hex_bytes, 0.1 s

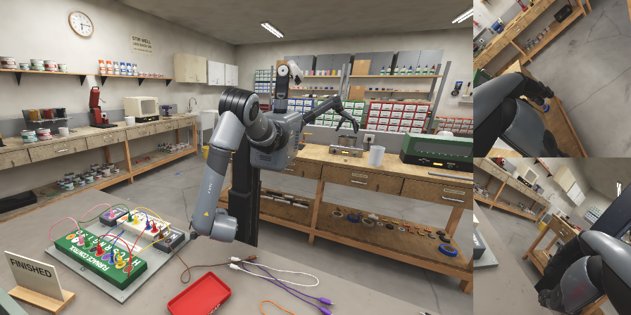R -77 521 690, -10 91 41, -12 -42 90, 9, tips 17 29 123, 25 64 125, 6 44 75, -13 40 66. L 754 276 1443, 0 100 0, -88 0 47, 96, tips 17 13 122, 29 -106 123, 6 -107 125, -18 -107 121. Base. Camera 634, 1 32 95, 100 -2 0

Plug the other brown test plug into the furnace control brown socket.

70778C8268066857C0E88800800800800800800800800800800800800800800800800800800000800800800800800800800800800800800800800800800
